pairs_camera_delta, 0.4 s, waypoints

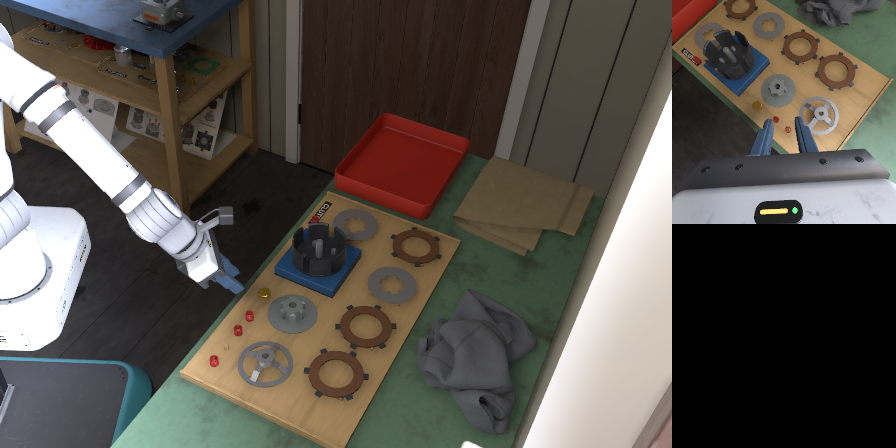R -188 101 1376, 48 51 71, 30 66 -68, 30. Base. Camera 1188, 5 -73 -68

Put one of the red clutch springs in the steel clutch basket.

position x=-8 y=+80 z=+73 rotation rx=-0.4 ry=+0.4 rz=+0.1 | base forward=+0 left=+0 turn_left=+0.0
